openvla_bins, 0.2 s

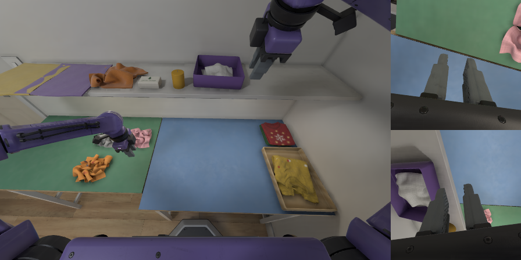R 160 -160 343, 3 27 96, -8 96 -27, 24. L -310 106 636, 0 64 77, -9 -76 64, 24. Base. Head 0 50. Camera 715, 0 -64 -77

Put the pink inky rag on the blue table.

140 160 136 118 128 128 65 127 131 147 128 125 124 66 128 128 128 128 128
